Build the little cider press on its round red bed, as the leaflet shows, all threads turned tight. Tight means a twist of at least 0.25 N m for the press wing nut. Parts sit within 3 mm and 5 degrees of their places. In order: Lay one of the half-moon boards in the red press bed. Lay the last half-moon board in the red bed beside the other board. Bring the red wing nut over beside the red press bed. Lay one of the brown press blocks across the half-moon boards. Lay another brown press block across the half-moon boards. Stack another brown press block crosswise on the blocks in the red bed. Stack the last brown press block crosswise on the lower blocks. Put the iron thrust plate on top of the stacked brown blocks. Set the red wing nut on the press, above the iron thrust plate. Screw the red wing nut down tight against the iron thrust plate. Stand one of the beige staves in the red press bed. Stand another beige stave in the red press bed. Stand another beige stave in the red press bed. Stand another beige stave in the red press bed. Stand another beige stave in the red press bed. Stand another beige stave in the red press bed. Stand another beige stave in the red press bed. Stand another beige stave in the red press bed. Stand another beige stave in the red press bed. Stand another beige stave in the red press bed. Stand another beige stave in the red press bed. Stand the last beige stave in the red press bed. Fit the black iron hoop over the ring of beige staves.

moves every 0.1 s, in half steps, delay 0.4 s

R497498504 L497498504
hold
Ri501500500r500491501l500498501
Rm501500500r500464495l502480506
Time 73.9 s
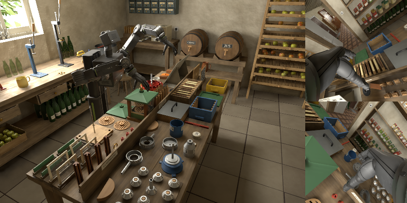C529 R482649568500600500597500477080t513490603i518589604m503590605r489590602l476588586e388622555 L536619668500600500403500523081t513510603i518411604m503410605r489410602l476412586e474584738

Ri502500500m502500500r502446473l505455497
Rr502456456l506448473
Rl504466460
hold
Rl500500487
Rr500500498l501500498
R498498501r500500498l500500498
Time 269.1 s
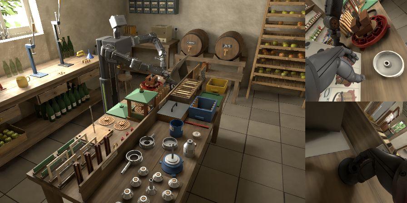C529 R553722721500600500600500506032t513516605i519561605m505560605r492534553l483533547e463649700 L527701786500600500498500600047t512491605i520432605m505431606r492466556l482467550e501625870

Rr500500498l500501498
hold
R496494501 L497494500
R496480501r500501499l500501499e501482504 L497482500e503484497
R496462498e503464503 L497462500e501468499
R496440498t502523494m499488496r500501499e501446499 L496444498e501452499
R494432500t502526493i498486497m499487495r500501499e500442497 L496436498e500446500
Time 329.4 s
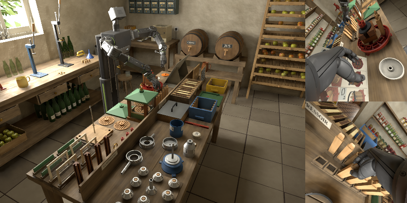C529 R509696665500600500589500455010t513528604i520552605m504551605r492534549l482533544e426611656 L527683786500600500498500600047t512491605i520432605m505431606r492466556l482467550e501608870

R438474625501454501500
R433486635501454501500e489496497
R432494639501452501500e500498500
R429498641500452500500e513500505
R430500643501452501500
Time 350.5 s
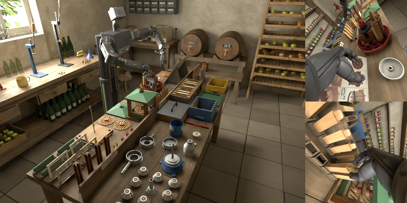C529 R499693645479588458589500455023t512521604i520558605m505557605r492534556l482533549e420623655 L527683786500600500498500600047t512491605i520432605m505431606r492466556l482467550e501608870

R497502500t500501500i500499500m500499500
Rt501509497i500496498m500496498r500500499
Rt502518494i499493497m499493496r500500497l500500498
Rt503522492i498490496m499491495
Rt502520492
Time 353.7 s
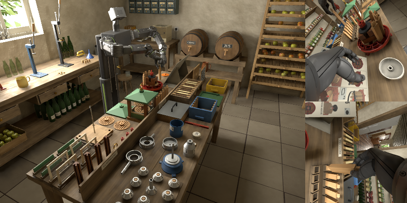C529 R517655696514588455595500530010t512527604i519551605m504550605r492535547l482535543e431606659 L527683786500600500498500600047t512491605i520432605m505431606r492466556l482467550e501608870

R457500648503448500500
R457500648501448499500e555498542
R458502647500448500500
R460512637500448500500
R464530620501448501500
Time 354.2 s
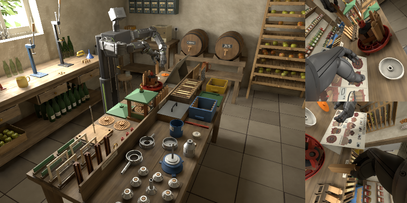C529 R510654724528588462580500561010t512527604i519551605m504550605r491536547l482535543e438605663 L527683786500600500498500600047t512491605i520432605m505431606r492466556l482467550e501609871

R471562587501448501500
R479594554501448501500
R488618525503450500500e500558503
R493626507501454499500
R494612500501462499500
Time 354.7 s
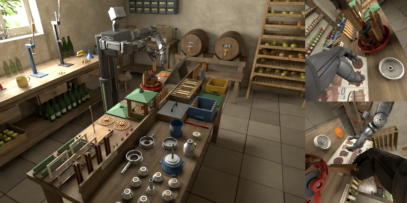C529 R504657752539588474554501584010t512527604i519551605m504550605r491536547l482535543e449605672 L527683786500600500498500600047t512491605i520432605m505431606r492466556l482467550e501608870

R494586497500470500500
R496552498
R496526498
hold
hold
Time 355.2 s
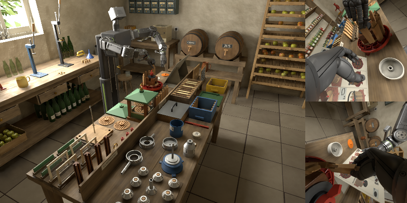C529 R503678757545588487526500597010t512527604i519551605m504550605r491536547l482535543e450616674 L527683786500600500498500600047t512491605i520432605m505431606r492466556l482467550e501608870

hold
hold
hold
R497500497500498500500
R496500496
R495502491499496501500
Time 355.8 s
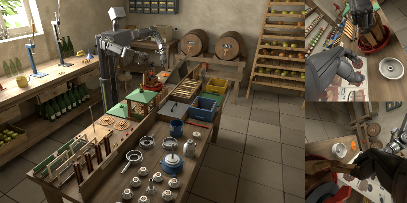C529 R502683757546588490521500598010t512527604i519551605m504550605r491536547l482535543e450618674 L527683786500600500498500600047t512491605i520432605m505431606r492466556l482467550e501608870

R493504490500496503500
R495508491500496503500t500519493m501490496
R495510494
R496514496
R496516498
R496522498
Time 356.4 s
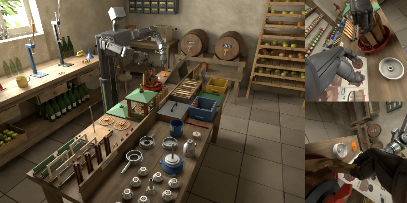C529 R502684756545589491519501598010t512527604i519551605m504550605r491536547l482535543e450617674 L527683786500600500498500600047t512491605i520432605m505431606r492466556l482467550e501608870

R496528498t504519493i499491497
R497530497
R500524497t507519493m498489495
hold
R499522496499500501500
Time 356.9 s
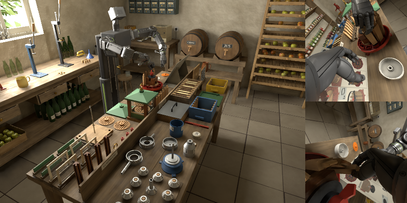C529 R501686755545589491518501598010t508527604i519549605m507551606r491536547l482535543e450618674 L527683786500600500498500600047t512491605i520432605m505431606r492466556l482467550e501608870

hold
hold
R499518493
R497514494
R499508496
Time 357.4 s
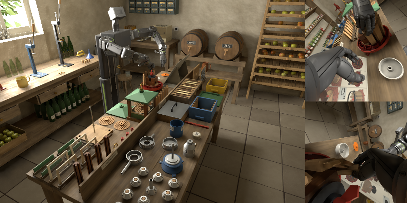C529 R502687756545589491517501598010t507527604i519548604m505550605r491537546l482535542e450620674 L526683786500600500498500600047t512491605i520432605m505431606r492466556l482467550e501608870

R499500496
R499494496
R499488496
R499484499
R497484500
R496488501
hold
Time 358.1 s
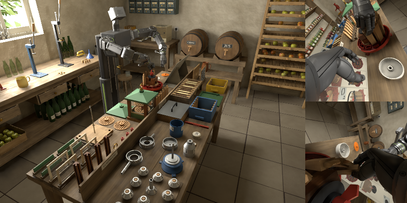C529 R502687755545589491517502598010t508527604i519549605m505550605r491536547l482535542e450619674 L527683786500600500498500600047t512491605i520432605m505431606r492466556l482467550e501608870

hold
Rt504520493i499491497
hold
hold
R496500498503500500500
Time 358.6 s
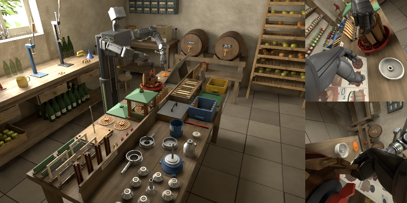C529 R502685755545589491518502598010t509526604i519549605m505550605r491536547l482535542e450617674 L527683786500600500498500600047t512491605i520432605m505431606r492466556l482467550e501608870

R496502498504502499500
R496506498509504498500
R497508500509506498500
R497510500509506498500t503520493
R497512500
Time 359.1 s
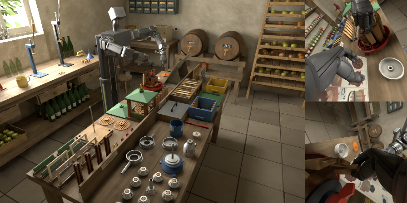C529 R502685755545589491518501598010t509526604i520549605m505550605r491536547l482535542e450617674 L527683786500600500498500600047t512491605i520432605m505431606r492466556l482467550e501608870

R497514500
R497518500501502499500
R497524500
R496532498
R496536496t507520493
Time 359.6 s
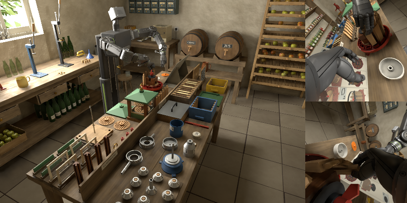C529 R502687755545589494521496598010t508527604i520549605m505550605r491536547l482535542e448622673 L527683786500600500498500600047t512491605i520432605m505431606r492466556l482467550e501608870

R497538494
R499540493
R502500496500500500500
R502500496
hold
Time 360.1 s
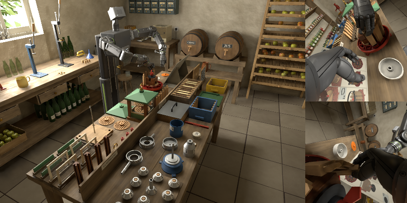C529 R502687756547588494521495598010t507526604i520548605m505550605r491537546l482535542e447624673 L526683786500600500498500600047t512491605i520432605m505431606r492466556l482467550e501608870

hold
hold
hold
R497500500
R497498500
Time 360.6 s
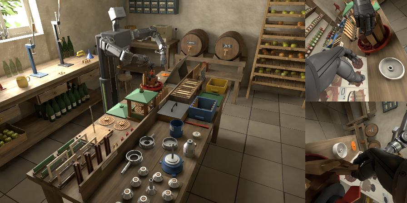C529 R502687756547588494521496598010t508526604i520548605m505549605r491536547l482535542e447624673 L527683786500600500498500600047t512491605i520432605m505431606r492466556l482467550e501608870

R496496498504502499500
R494494497506504497500
R494494497510506496500
R493496495512506495500
R493498495510506496500
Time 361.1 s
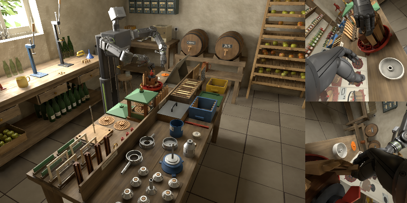C529 R502687756547588494521496598010t508526604i520548605m505550605r491536547l482535542e447624673 L527683786500600500498500600047t512491605i520432605m505431606r492466556l482467550e501608870

R494498497507506496500
R496498498
R496500498503502497500t504520493 L497500500
hold
hold
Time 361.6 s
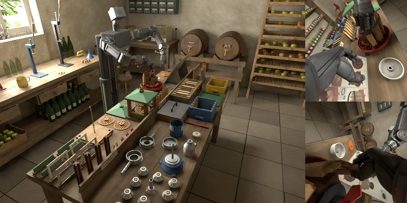C529 R502687756549587498524489596010t509526604i520548605m505550605r491536547l482535542e444628671 L527683786500600500498500600047t512491605i520432605m505431606r492466556l482467550e501608870

R497498500
hold
hold
R499498499499500501500
hold
R499500499497502503500
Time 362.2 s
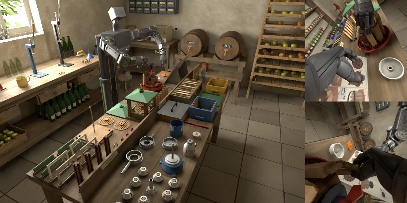C529 R501687756550587498525487596010t508526604i520548605m505550605r491536547l482535542e442630670 L527683786500600500498500600047t512491605i520432605m505431606r492466556l482467550e501608870

R499500499497502503500
R499500499497502503500
R499498499497500503500
R497498500
R497498500499500501500t503520493
hold
